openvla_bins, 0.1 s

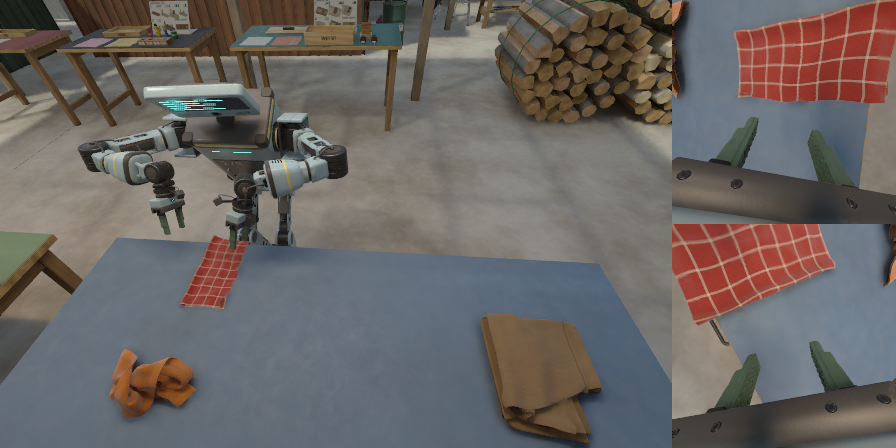R -598 15 1133, 8 94 33, -27 34 -90, 61. L -338 61 1066, -22 89 40, 29 -33 90, 61. Base. Camera 1736, -4 -69 -72

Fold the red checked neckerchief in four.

128 128 128 128 128 128 141 128 128 128 128 128 128 141 112 131 129
